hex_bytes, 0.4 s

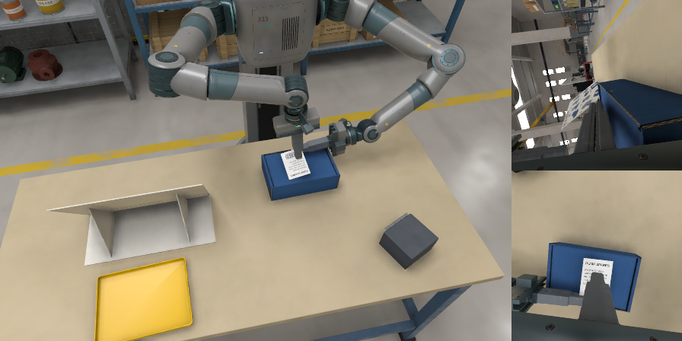R 105 884 776, 9 100 2, -98 9 -20, 0. L 119 968 871, -97 13 -20, 12 99 2, 0. Base. Camera 1068, -3 78 63, 100 4 0

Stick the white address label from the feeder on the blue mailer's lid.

80D842B636EF7F9817FFF800800800800800800FFF800800800
